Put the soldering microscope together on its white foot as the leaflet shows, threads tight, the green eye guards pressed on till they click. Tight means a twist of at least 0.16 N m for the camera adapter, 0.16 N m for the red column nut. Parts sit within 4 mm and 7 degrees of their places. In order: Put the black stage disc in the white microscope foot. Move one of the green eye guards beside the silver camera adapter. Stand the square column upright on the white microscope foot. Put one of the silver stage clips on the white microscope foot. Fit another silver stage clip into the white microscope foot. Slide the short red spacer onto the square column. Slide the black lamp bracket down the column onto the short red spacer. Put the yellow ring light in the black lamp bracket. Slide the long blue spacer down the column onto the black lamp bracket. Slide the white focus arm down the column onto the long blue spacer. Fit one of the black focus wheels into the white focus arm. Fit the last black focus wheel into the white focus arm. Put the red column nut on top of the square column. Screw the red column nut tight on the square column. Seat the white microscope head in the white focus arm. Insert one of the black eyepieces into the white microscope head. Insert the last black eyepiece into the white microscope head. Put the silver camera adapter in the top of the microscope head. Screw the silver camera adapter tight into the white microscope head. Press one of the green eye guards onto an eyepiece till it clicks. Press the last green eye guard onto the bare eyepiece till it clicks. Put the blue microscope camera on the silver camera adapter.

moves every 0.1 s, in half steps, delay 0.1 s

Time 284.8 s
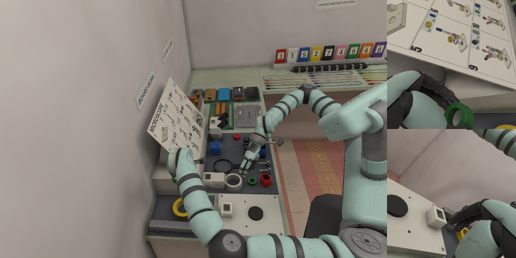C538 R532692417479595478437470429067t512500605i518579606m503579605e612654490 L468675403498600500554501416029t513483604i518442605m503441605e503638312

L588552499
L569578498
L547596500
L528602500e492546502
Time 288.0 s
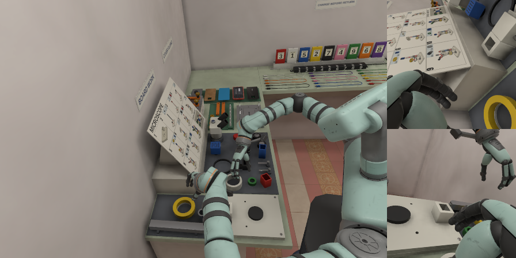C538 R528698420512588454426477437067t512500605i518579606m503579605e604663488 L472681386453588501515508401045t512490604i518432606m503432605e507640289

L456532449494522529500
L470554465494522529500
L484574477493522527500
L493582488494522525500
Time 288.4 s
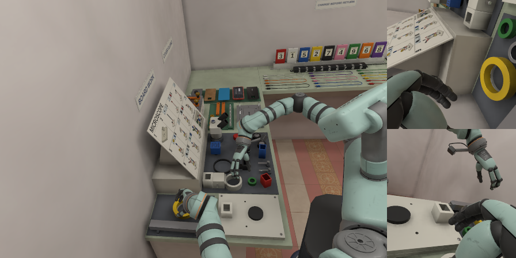C538 R528698420512588454426477437067t512500605i518579606m503579605e604663488 L463691377436576506496505400045t512490604i518432606m503432605e509647281

L499580494494518522500
L502566496497510514500
L502548496499504505500
L503522501
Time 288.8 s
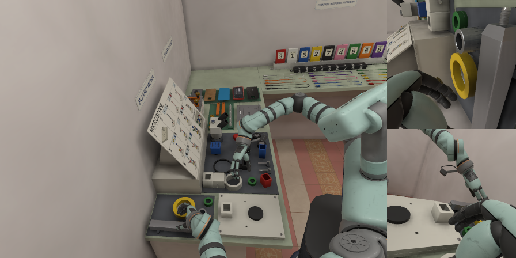C538 R528698420512588454426477437067t512500605i518579606m503579605e604663488 L462707376427568511485500401045t512490604i518432606m503432605e508657280

L503504501
hold
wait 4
R503496501
L500496500
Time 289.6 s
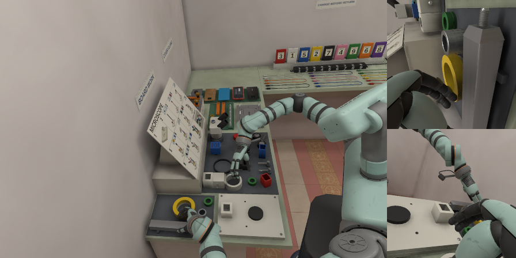C538 R528698421512588454426477437067t512500605i518579606m503579605e604663488 L462709376427568511485500401045t512490604i518432606m503432605e508657280

hold
L503498501
hold
L500506500501500502500t500494500i500505500m501505500
L494520501
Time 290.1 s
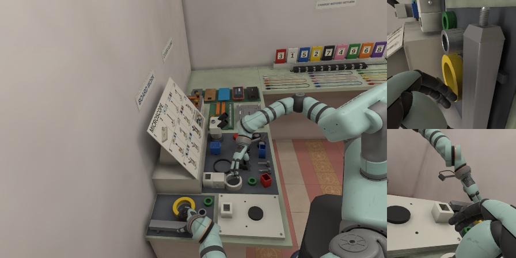C538 R528698421512588454426477437067t512500605i518579606m503579605e604663488 L461709376427567512485500401045t512490604i518432606m503433605e508658280

R502498499 L491526501t500494500i500505500m500505500
L494524501t500495500i500506500m500505500
L496516500t500496500i500506500m500505500
Lt500496500i500506500m500505500
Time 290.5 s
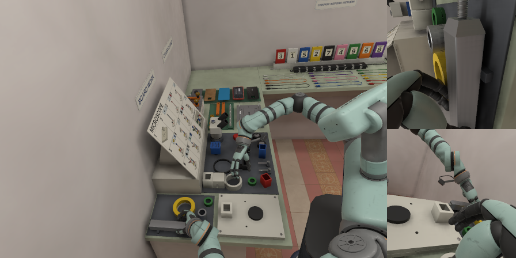C538 R528698421512588454426477437067t512500605i518579606m503579605e604663488 L459715376427567512485500401031t513483605i518439606m503439605e508662282

Lt500501500i500506500m500505500
Li500502500m500503500
Lt502477493i499514495m500507497
Lt506457479i499527487m500513493
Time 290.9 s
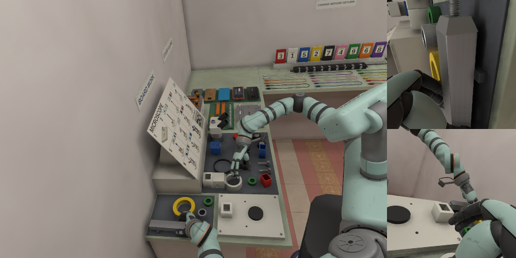C538 R528698421512588454426477437067t512500605i518579606m503579605e604663488 L459716376427567512484500401028t512484605i518443606m504443606e508662282

Lt509447463i499535479m501519490
Lt509449465
Lt509449464i500536479m501520491
L504480500i499536479
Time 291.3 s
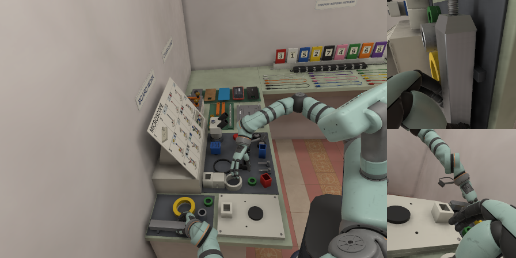C538 R528698421512588454426477437067t512500605i518579606m503579605e604663488 L459716376427567512485500401023t513480604i517444605m506444604e508662282

L504452500e498464504
L507438503494506501500
L514442503483514503500
L520458502477522504500
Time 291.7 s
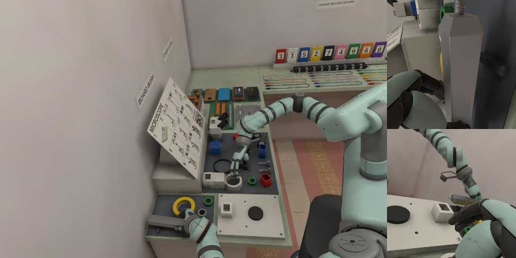C538 R528698421512588454426477437067t512500605i518579606m503579605e604663488 L460707377427567512481497402023t512480604i519445605m509443605e508652282

L523470503475526505500m495521489
L522478506474526504500
L521482504473526502500
L524482505473526502500
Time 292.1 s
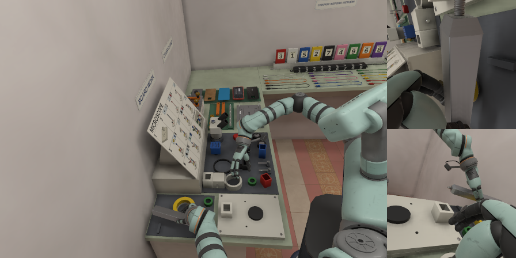C538 R528698421512588454426477437067t512500605i518579606m503579605e604663488 L464702377427567513464478409023t512480604i518445605m506443605e507642285

L524480505474526504500
L522480506474526504500
L521482504474526504500
L523482503474526504500
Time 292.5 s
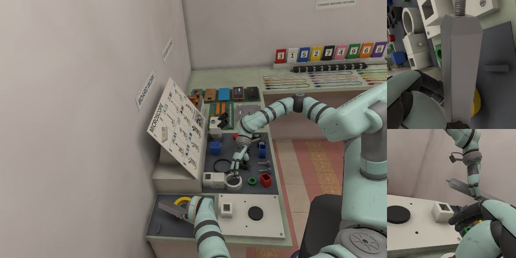C538 R528698421512588454426477437067t512500605i518579606m503579605e604663488 L468698378428568514448460425023t512479604i518445605m505443605e507638289

L524480505474526504500
L522480506474526504500t511449463m499521490
L521482504473526505500
L521482504473526505500
